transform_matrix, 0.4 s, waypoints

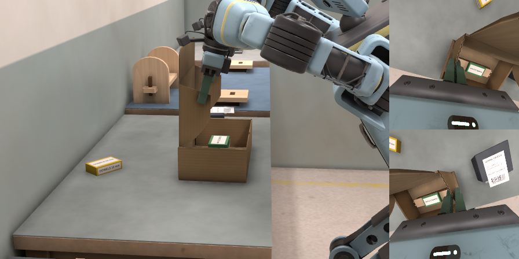R 529 -42 216, 25 -2 -97, -6 -100 0, 7. L 511 228 216, 25 5 -97, 17 -98 0, 2. Base. Camera 264 1639 548, 18 -94 -28, -98 -18 -1
right matrix: 0.967 -0.063 0.247 0.529 -0.061 -0.998 -0.017 -0.042 0.248 0.002 -0.969 0.216; gripper: 0.007
left matrix: 0.952 0.173 0.253 0.511 0.167 -0.985 0.045 0.228 0.257 -0.001 -0.966 0.216; gripper: 0.002
base: 0.000 0.000 0.000

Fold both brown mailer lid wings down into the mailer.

right matrix: 0.894 -0.385 0.229 0.531 -0.371 -0.923 -0.104 -0.031 0.252 0.008 -0.968 0.219; gripper: 0.049
left matrix: 0.847 0.482 0.225 0.514 0.466 -0.876 0.126 0.216 0.258 -0.002 -0.966 0.218; gripper: 0.048
